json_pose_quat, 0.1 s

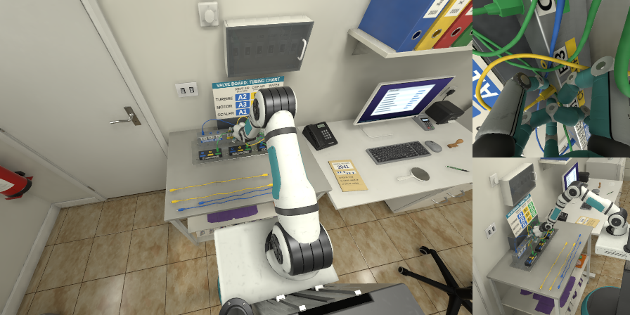R 795 6 944, 79 5 -61, -22 95 -21, 30, tips 0 -20 146, 26 -8 108, 16 21 108, -13 19 146, 20 7 93. Base. Camera 15 172 1732, 58 -12 -81, -20 -98 0
{"arm": {"position": [0.795, 0.006, 0.944], "rotation": [0.439, -0.146, 0.886, -0.044], "gripper": 0.030, "thumb": [0.000, -0.020, 0.146], "index": [0.026, -0.008, 0.108], "middle": [0.016, 0.021, 0.108], "ring": [-0.013, 0.019, 0.146], "little": [0.020, 0.007, 0.093]}, "base": [0.000, 0.000, 0.000]}

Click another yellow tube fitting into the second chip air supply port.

{"arm": {"gripper": 0.027, "thumb": [0.000, -0.017, 0.146], "index": [0.026, -0.008, 0.109], "middle": [0.016, 0.022, 0.108], "ring": [-0.012, 0.017, 0.147], "little": [0.020, 0.007, 0.094]}}
